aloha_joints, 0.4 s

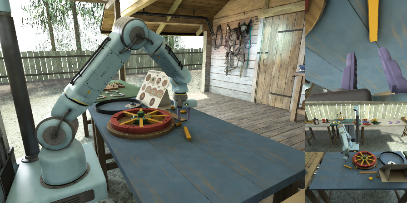R joints 12 36 25 98 -38 61 -62, 578 30 108, -2 -5 -100, 92 -39 0, 33. Torso joints 509. Base. Camera 96 -670 413, 42 87 -25, 90 -44 -3
[0.217, 0.623, 0.428, 1.714, -0.660, 1.069, -1.082, 0.46, 0.509, 0.000, 0.000, 0.000]

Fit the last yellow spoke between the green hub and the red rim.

[0.279, 0.674, 0.419, 1.714, -0.615, 0.964, -1.062, 0.46, 0.509, 0.000, 0.000, 0.000]
